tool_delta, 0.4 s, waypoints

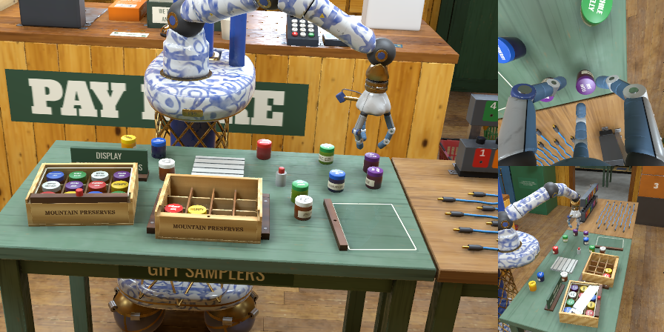R 359 665 1584, 0 100 1, 74 0 67, 52, tips 0 -34 146, 29 17 147, -30 17 147. Base. Camera 760, 2 43 90, 100 -4 0

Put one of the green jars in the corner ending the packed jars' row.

R498515501500500493499t500500500i500500500m500500500 B500500500
